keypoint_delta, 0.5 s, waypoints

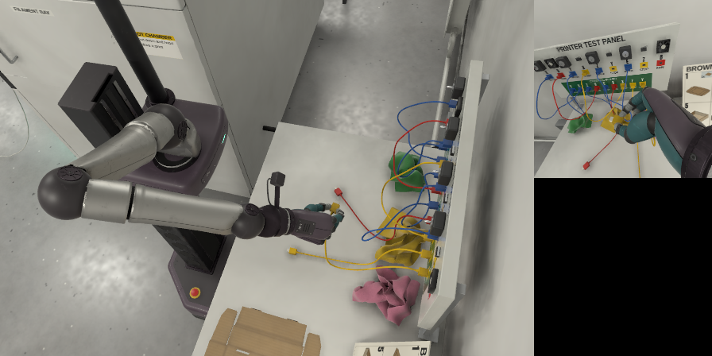R 17 967 475, 39 69 61, 85 -2 -52, 4, tips 16 34 124, 15 61 125, 7 45 63, -10 43 56, -22 41 51. Base. Camera 1276, -12 85 51, 99 14 0

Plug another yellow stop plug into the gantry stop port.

R540469551581497426555498415t502522492i504478491m500500500r500500500l500500500 B500500500
